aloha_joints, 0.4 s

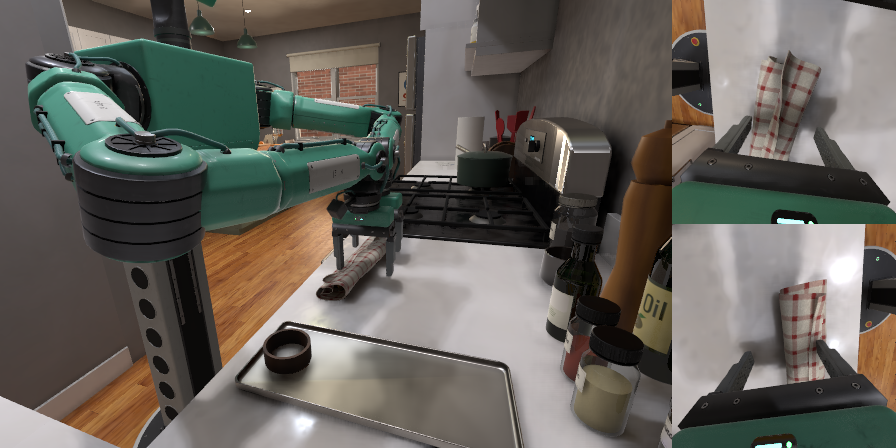R joints 72 26 -87 106 73 -88 -12, 512 -46 40, 1 2 -100, -100 -2 -1, 92. L joints 79 31 -96 110 76 -83 -8, 499 82 39, 0 1 -100, 100 2 0, 92. Torso joints 725. Base. Camera 704 -613 320, -38 87 -30, 92 39 -4
[1.379, 0.541, -1.675, 1.928, 1.335, -1.449, -0.141, 0.84, 1.262, 0.462, -1.525, 1.855, 1.271, -1.538, -0.205, 0.84, 0.725, 0.000, 0.000, 0.000]

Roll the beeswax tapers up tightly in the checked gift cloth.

[1.372, 0.544, -1.679, 1.948, 1.325, -1.448, -0.124, 0.84, 1.254, 0.466, -1.529, 1.875, 1.263, -1.538, -0.189, 0.84, 0.725, 0.000, 0.000, 0.000]
